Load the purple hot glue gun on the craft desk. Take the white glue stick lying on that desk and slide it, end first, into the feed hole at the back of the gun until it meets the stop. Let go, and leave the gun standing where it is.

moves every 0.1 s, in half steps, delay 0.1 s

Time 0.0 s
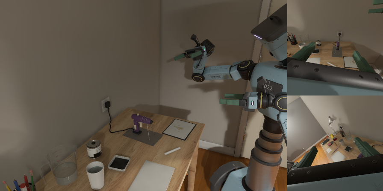C523 R551563524423513437442528576110e597613607 L581592451414514549551518584110e657648397

hold
R500506500 L500506500
R500520500e500520500 L500520500e502520501
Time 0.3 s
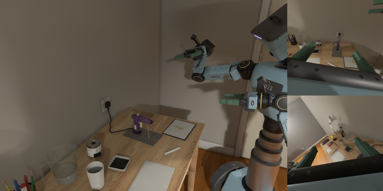C523 R551564524423512437442528576110e597614607 L581593451414514549551518584110e658648397

R500536500e500536500 L500536500e500536500
R500546500e500544500 L500546500e500544500
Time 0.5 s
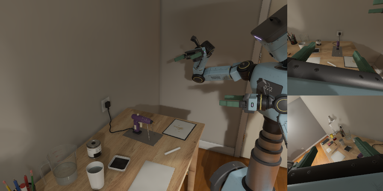C523 R551568524423513437442528576110e598618607 L581597451414514549551518584110e658652397

R500544500e502544501 L500544500e502544501
R500538500e498538499 L500538500e498538499
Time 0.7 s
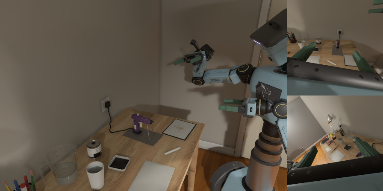C523 R551573524423513437442528576110e598622607 L581602451414514549551518584110e658657397

R500524500e495526497 L500524500e492526498
hold
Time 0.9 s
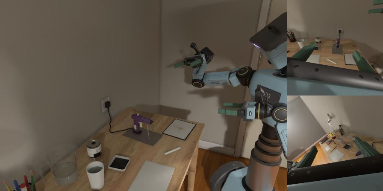C523 R551576524423513437442528576110e597626607 L581605451414514549551518584110e657660397

hold
hold
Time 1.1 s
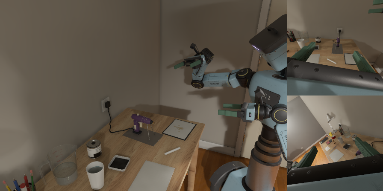C523 R551576524423513437442528576110e597626607 L581604451414514549551518584110e657660397

hold
hold
R491524482504500497460
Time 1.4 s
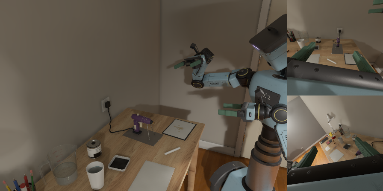C523 R551576524423513437442528576110e597626607 L581605451414514549551518584110e657660397

R483550462508500493460
R473570446513500488460
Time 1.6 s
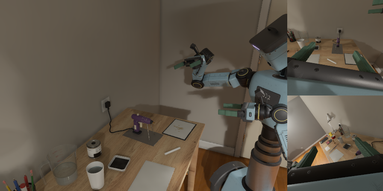C523 R550579521424515437442527577099e596627604 L581605451414514549551518584110e657660397

R470580440517500488460
R470586435518500487460
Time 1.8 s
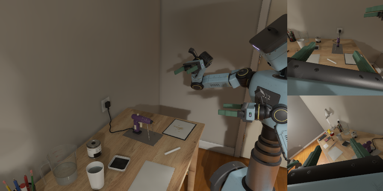C523 R546587515424522438443526578070e593630599 L581605451414514549551518584110e657660397

R472588436520500483473
R472588436522500482500
